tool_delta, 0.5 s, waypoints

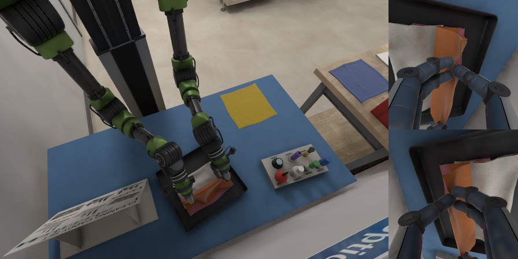R -43 813 116, 15 96 -24, -45 28 85, 0, tips 0 -6 144, 12 6 146, -12 7 145. L 96 812 202, 15 96 -24, 56 -28 -78, 0, tips 0 8 143, 12 -8 145, -12 -7 145. Base. Camera 1738, -2 88 47, 100 3 0

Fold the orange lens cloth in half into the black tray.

R502527512511499500501t500505498i500496499m500496499 L502472512490500500500t500498499i500502499m500502499 B500500500
